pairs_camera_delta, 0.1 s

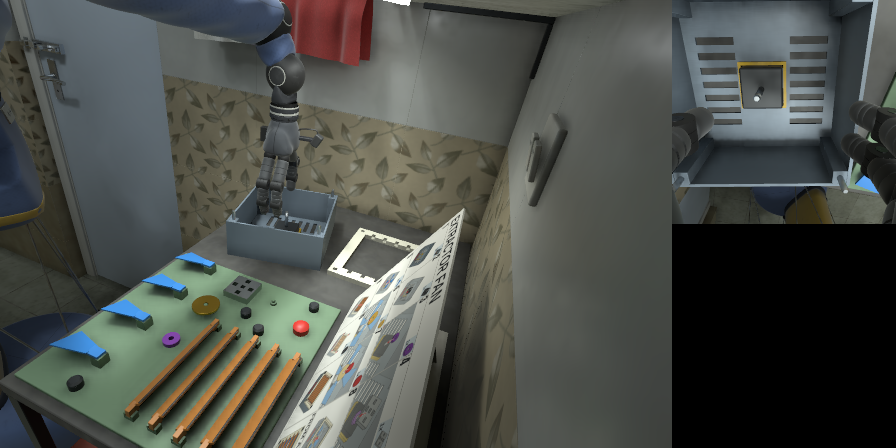R -127 -67 859, -11 86 50, -22 47 -85, 112, tips 0 -71 177, 15 64 178, -15 62 178. Base. Camera 521, 11 -86 -50

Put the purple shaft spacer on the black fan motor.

position x=-10 y=+11 z=-20 rotation rx=-0.6 ry=+2.3 rz=+1.0 grip=-18 thumb thumb_x=+0 thumb_y=+8 thumb_z=+0 index index_x=+0 index_y=-12 index_z=+0 middle middle_x=+0 middle_y=-12 middle_z=+0 | base forward=+0 left=+0 turn_left=+0.0
